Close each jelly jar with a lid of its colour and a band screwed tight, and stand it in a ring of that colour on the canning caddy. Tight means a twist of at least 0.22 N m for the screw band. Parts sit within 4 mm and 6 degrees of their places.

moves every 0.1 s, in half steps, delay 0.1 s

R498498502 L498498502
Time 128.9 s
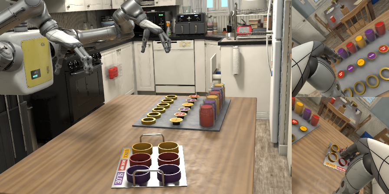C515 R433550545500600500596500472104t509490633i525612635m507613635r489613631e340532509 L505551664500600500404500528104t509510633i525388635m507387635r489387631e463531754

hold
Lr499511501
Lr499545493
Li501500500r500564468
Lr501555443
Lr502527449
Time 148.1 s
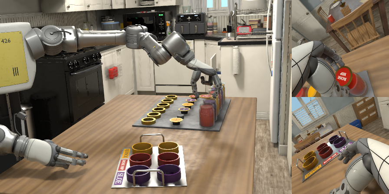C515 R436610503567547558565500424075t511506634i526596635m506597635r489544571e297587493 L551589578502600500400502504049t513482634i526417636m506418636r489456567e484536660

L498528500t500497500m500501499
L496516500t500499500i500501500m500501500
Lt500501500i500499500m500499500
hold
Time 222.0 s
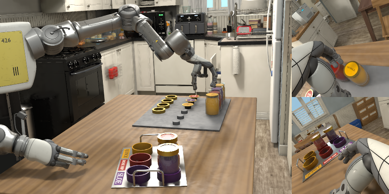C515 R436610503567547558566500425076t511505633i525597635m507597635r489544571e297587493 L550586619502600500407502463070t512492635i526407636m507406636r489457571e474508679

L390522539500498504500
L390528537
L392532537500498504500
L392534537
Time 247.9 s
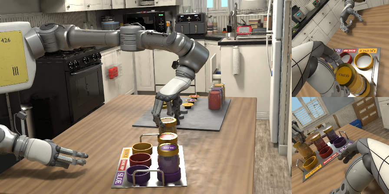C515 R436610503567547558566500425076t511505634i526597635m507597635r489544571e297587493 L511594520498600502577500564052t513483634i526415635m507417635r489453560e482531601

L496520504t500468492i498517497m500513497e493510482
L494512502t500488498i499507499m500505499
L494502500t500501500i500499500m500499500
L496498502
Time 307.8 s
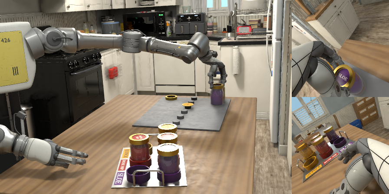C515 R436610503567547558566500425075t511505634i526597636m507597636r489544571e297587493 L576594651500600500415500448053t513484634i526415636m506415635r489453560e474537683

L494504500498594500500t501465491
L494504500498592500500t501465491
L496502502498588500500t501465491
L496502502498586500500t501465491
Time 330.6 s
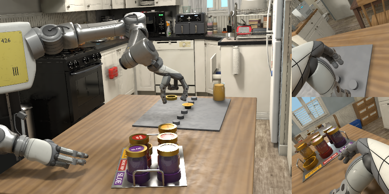C515 R436610503567547558566500425076t511505633i525597635m507597635r489543571e297587493 L523592591502600500412502452064t512489634i526409636m507409635r489457572e481518666

L537510616502454500500
L537512618502452500500
L537512616502454500500
L537510616502454500500
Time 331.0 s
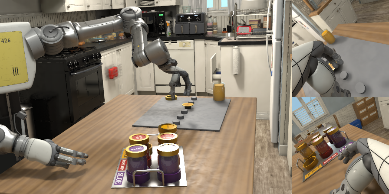C515 R436610503567547558566500425076t511505633i525597635m507597635r489543571e297587493 L533595620501600501437501422064t512489634i526409636m507409635r489457572e477513674

L535512614502454498500
L530514599502460498500
L521518571502470500500
L510518538502482500500
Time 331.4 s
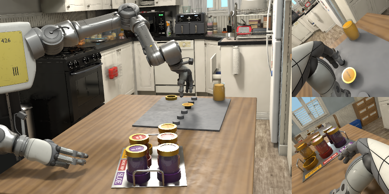C515 R436610503567547558566500425076t511505633i525597635m507597635r489543571e297587493 L539598639501600502460502408064t512489634i526409636m507409635r489457572e476511677

L501512514
R496498500 L498504504
hold
L496498500
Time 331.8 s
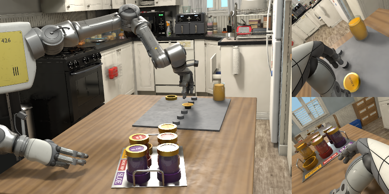C515 R436610503567547558566500425076t511505633i525597635m507597635r489543571e297587493 L540601643501600502465502406064t512489634i526409636m507409635r489457572e476512677

hold
hold
L498510500
L498526498e509516488
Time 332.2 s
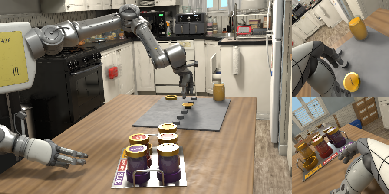C515 R436610503567547558566500425076t511505633i525597635m507597635r489543571e297587493 L540602643501600502465503406064t512489634i526409636m507409635r489457572e476513677

L498536498e511520484
L500538498
L498534500
L496524502t500498500i500501500m500502500
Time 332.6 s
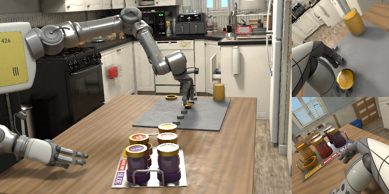C515 R436610503567547558566500425076t511505633i525597635m507597635r489543571e297587493 L540611642501600503465503406064t512489634i526409636m507409635r489457572e478517674

L496514502t501495500i500505500m500505500
Li500508500
L498500500t501495500i500505500m500505500
L498498500t501496500i500505500m500505500
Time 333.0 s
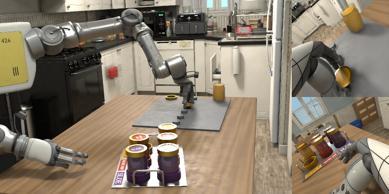C515 R436610503567547558566500425076t511505633i525597635m507597635r489543571e297587493 L540613642501600503465503406054t513485634i526415636m507414635r489457572e478518674

Lt501496500i500503500
Lt501496500i500503500m500503500
L498492502t500497500m500501500r500500498
L498472502r500500497
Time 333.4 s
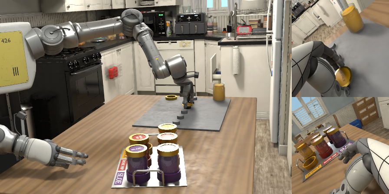C515 R436610503567547558566500425076t511505633i525597635m507597635r489543571e297587493 L540613642501600503465503406050t513483634i526417636m507417635r489457572e478518674

L502450504t500496500i500503500m500502500r500500497
L527432519500502500500r500500497
L554424536500504500500r500499498
L576430549500504500500
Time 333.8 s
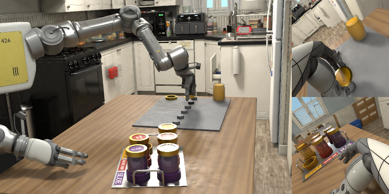C515 R436610503567547558566500425076t511505633i525597635m507597635r489543571e297587493 L547600646501600502464503407049t513483634i526418636m507418635r489456568e476512676

L584440556500504500500
L587448560500506498500
L589452560500506498500
L591458560500506498500
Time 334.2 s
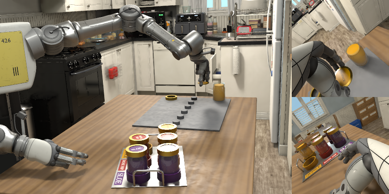C515 R436610503567547558566500425076t511505633i525597635m507597635r489543571e297587493 L566588659500600502460502408049t513483634i526418636m507418635r489456567e478514674

L586466556
L564484543502504496500e522538453
L541500528502504496500
L517504513
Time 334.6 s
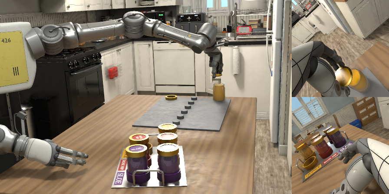C515 R436610503567547558566500425076t511505633i525597635m507597635r489543571e297587493 L581585668500600502458501409049t513483634i526418636m507418635r489456567e482521666

L502506504
hold
hold
hold
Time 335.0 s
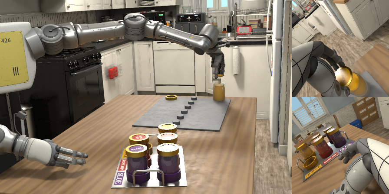C515 R436610503567547558566500425076t511505633i525597635m507597635r489543571e297587493 L582586669501600502458503409049t513483634i526418636m507418635r489456567e482522665

hold
hold
hold
L494498500
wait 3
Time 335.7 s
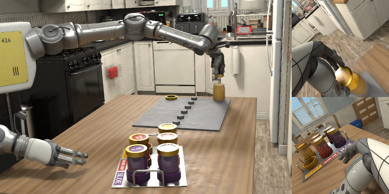C515 R436610503567547558566500425076t511505633i525597635m507597635r489543571e297587493 L582586669501600502458503409049t513483634i526418636m507418635r489456567e482522665

L498516502
L498536502
L498540500
L498528500r500500499
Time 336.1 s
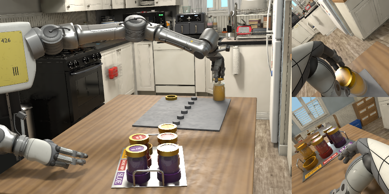C515 R436610503567547558566500425076t511505633i525597635m507597635r489543571e297587493 L582592669501600502457502410049t513483634i526418636m507418635r489456567e483526664

L496514500t500499500i500501500m500501500r500500499
L494504500t500501500i500499500m500499500r500500501
Lr500500501
L496496502t500501500i500499500m500498500
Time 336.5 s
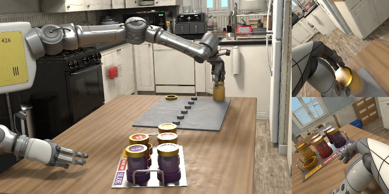C515 R436610503567547558566500425076t511505633i525597635m507597635r489543571e297587493 L582595669501600502458503409051t513484634i526417636m507417636r489456567e483527664

Lt500501500i500499500
Lt499503500i500497500m500497500
Lt499506500i500492500m500494500r500500501
Lt499504500i500494500r500501502
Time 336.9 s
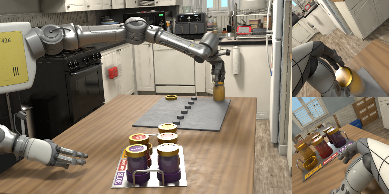C515 R436610503567547558566500425076t511505633i525597635m507597635r489543571e297587493 L582595669501600502458503409057t512486634i526414636m507413636r489456568e483527664

Lr500501503
L496492500m500499500
L496474500
L490458504t500502500i500498500m500498500r500500501
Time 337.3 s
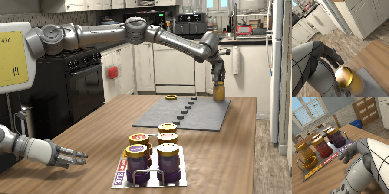C515 R436610503567547558566500425076t511505633i525597635m507597635r489543571e297587493 L582593669501600502458503410063t512489634i526410636m507410636r489457571e483526664

L459462514498504500500t500503500i500496500m500496500
L423476527498508500500
L396490537498510500500
L386502539498510502500
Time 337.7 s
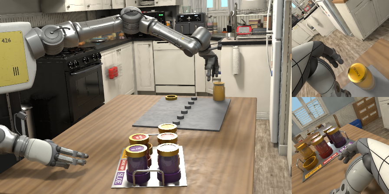C515 R436610503567547558566500425076t511505633i525597635m507597635r489543571e297587493 L569588673502600502453503412069t512491634i526406636m507406636r489457571e474509679

L384510537498510504500
L386514537498510504500
L386518539498510502500e445428530
L386522539498510502500
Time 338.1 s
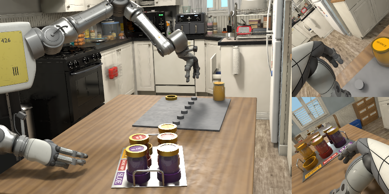C515 R436610503567547558566500425076t511505633i525597635m507597635r489543571e297587493 L545591681502600502446502416069t512491634i526406636m507406636r489457571e461490688

L390530537498510504500
L400538536498510504500
L431542523498508502500
L463540512498504502500
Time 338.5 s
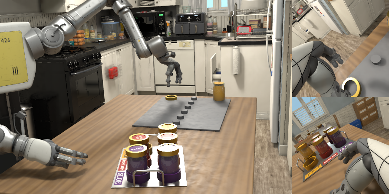C515 R436610503567547558566500425076t511505633i525597635m507597635r489543571e297587493 L525599687501600500441501420069t512491634i526406636m507406636r489457571e454482690

L486528505
L494514504
hold
hold
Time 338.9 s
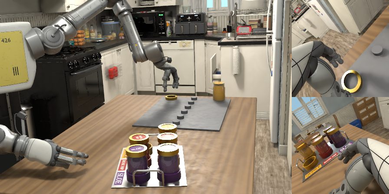C515 R436610503567547558566500425076t511505633i525597635m507597635r489543571e297587493 L523603688500600500440500420069t512491634i526406636m507406636r489457571e455484690

hold
hold
hold
L498498500
L500498500
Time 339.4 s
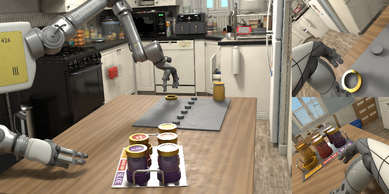C515 R436610503567547558566500425076t511505633i525597635m507597635r489543571e297587493 L523603688500600500440500420069t512491634i526406636m507406636r489457571e455484690

hold
hold
hold
L498510500
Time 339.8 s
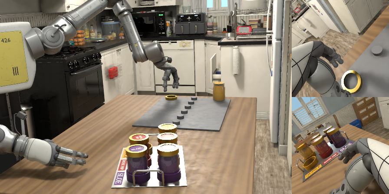C515 R436610503567547558566500425076t511505633i525597635m507597635r489543571e297587493 L524603688500600500440500420069t512491634i526406636m507406636r489457571e455484690

L498526500
L500536500
L500538500
L498532500
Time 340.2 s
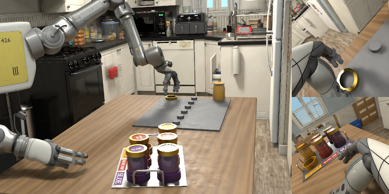C515 R436610503567547558566500425076t511505633i525597635m507597635r489543571e297587493 L524611688500600500440500420069t512491634i526406636m507406636r489457571e459489689

L496524502m500502500
L496514502t501497500i500503500m500505500
Lt501493500i500506500m500509500
L496500500t502490500i500509500m500511500
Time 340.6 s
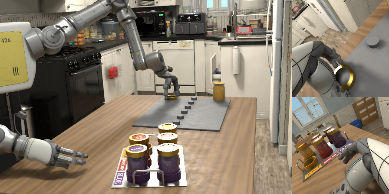C515 R436610503567547558566500425076t511505633i525597635m507597635r489543571e297587493 L524615688500600500440500420063t512489634i526409636m507411636r489457571e461491689

Lt502490500i500510500m500505500
Lt500496499i499501499m500503499
L498498502t501481497i499505499m499509497r500500498
Lt502468493i498512498m499516495r500500497
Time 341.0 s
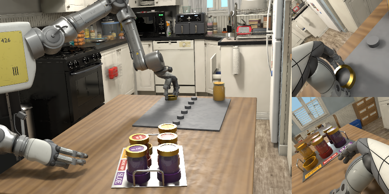C515 R436610503567547558566500425076t511505633i525597635m507597635r489543571e297587493 L524615688500600500440500420056t513485634i526414635m507414635r489457571e461492689

Lt503465492i499515498m499519495
Lt503463490i498519497m500522494r500500497
Lt503463490m500523494r500500497
Lt503463490r500500497
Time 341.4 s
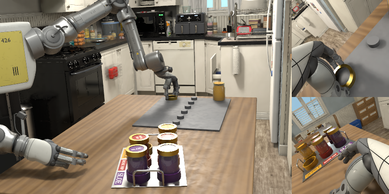C515 R436610503567547558566500425076t511505633i525597635m507597635r489543571e297587493 L524615688500600500440500420053t513484634i526415635m507415635r489457567e461492689

Lt503463490r500499497
Lt503462490r500499497
Lt502462490r500499497
L498486502t502463490m500521494r500499497
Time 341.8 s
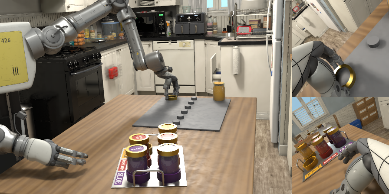C515 R436610503567547558566500425076t511505633i525597635m507597635r489543571e297587493 L524615688500600500440500420053t513484634i525415635m507415635r489456563e461492689

L502464500t502464490i499517497
L522444493500496500500t502465491m500520495r500499498
L553434482500488500500t502465491i499516497r500498499
L577434473500484500500t502466491
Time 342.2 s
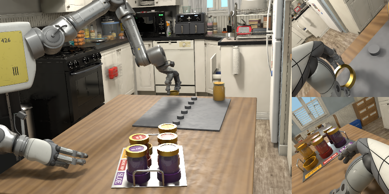C515 R436610503567547558566500425076t511505633i525597635m507597635r489543571e297587493 L532603685500600500445500417053t513484634i527415635m508415636r489454560e459488689

L591440468500482500500t501467492
L596446466500482500500t501467492i498515498m499519495
L598448466502482498500t501467492i498514498
L600450466502482498500t501468493
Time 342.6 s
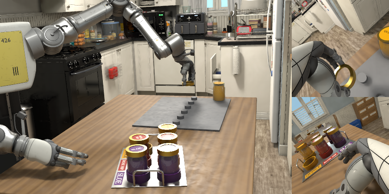C515 R436610503567547558566500425076t511505633i525597635m507597635r489543571e297587493 L551593679499600500455499411053t513484634i527415635m507415636r489453560e466497686

L600454466502482498500t501468493
L598460466502482498500t501468493
L598464466502482498500t501468493m499518495
L583474472502486498500t501468493
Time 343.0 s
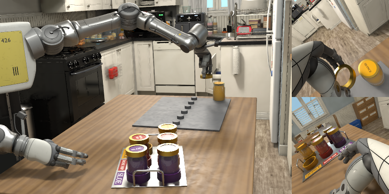C515 R436610503567547558566500425076t511505633i525597635m507597635r489543571e297587493 L573584672499600499468499405053t513484634i526415635m507415636r489453560e479516672

L555492480502490496500t501467492m499519495
L528502491502494496500t501466492
L510504498502496496500t501465491i498515497m500520494
L500502502t501464491i498516497
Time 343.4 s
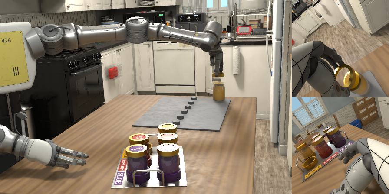C515 R436610503567547558566500425076t511505633i525597635m507597635r489543571e297587493 L581584669499600499473499404053t513484634i526415635m507415636r489453560e485527657

Lt501464491
Lt501464491
L496498500502500498500t501464491
Lt501464491
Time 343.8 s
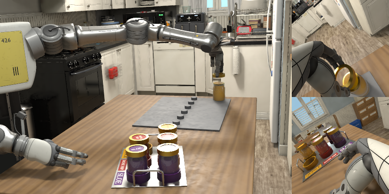C515 R436610503567547558566500425076t511505633i525597635m507597635r489543571e297587493 L582585669500600500473500404053t513484634i526415635m507415636r489453560e485527657

Lt501464491
Lt501464491
Lt501464491
L492496500t501464491
Lt501464491
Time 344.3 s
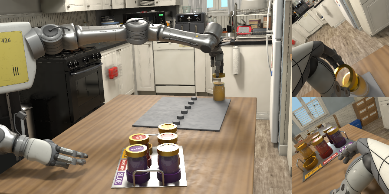C515 R436610503567547558566500425076t511505633i525597635m507597635r489543571e297587493 L581585669500600500473500404053t513484634i526416635m507415636r489453560e485527658

Lt501464491
Lt501464491
Lt501464491
L496498502t501464491
L496512500t501464491
L496530498t501464491e507516480
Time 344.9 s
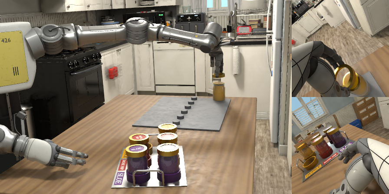C515 R436610503567547558566500425076t511505633i525597635m507597635r489543571e297587493 L581585669500600500474500404053t513484634i526415635m507415636r489453560e485527658

L496534498t501464491
L498526500t501464491
L496520502t501464491
L494514502500504500500t501464491
